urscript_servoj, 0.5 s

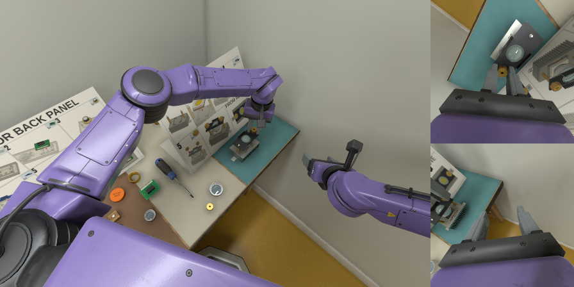R joints 112 60 45 135 3 66 79, 500 -188 143, 76 10 -64, 13 -99 0, 62. L joints 95 6 65 58 83 86 -156, 594 25 101, -1 0 -100, -1 100 0, 22. Torso joints 820. Base. Head 18 56. Camera 118 22 674, 53 17 -83, 31 -95 0
servoj([1.9527, 1.0492, 0.7846, 2.3624, 0.0562, 1.1461, 1.3786]) # right
rq_move(87) # right
servoj([1.6643, 0.1008, 1.1389, 1.0162, 1.4509, 1.5081, -2.7248]) # left
rq_move(194) # left
set_torso([0.820])
set_base([0.000, 0.000, 0.0000])
set_head([0.3164, 0.9764])

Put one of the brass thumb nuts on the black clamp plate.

servoj([1.6620, 0.1008, 1.1425, 1.0151, 1.4468, 1.5090, -2.5814]) # left
rq_move(167) # left
set_base([0.000, 0.000, -0.0001])
